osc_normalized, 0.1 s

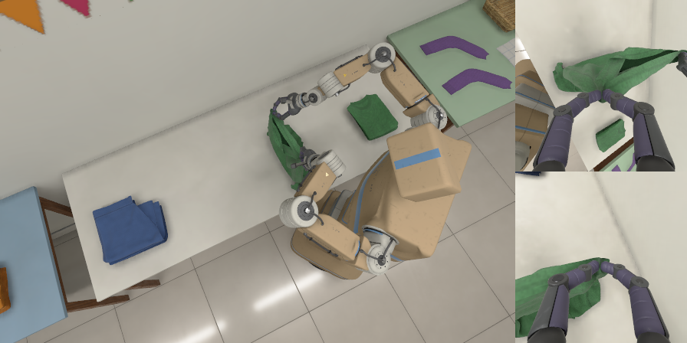R 590 -145 317, 66 20 -72, 52 -82 24, 0, tips 0 -10 144, 0 6 144. L 381 3 318, 38 -29 -88, 62 -62 47, 0, tips 0 9 144, 0 -6 143. Base. Camera 294 492 1512, 18 -28 -94, -87 -49 -2

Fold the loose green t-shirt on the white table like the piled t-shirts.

[0.011, 0.017, -0.089, 0.009, 0.010, 0.006, 1.00, 0.000, 0.000, 0.000, 0.000, 0.000, 0.000, 0.013, 0.015, -0.089, 0.039, 0.021, 0.011, 1.00, 0.000, 0.000, 0.000, 0.000, 0.000, 0.000, 0.000, 0.000, 0.000]
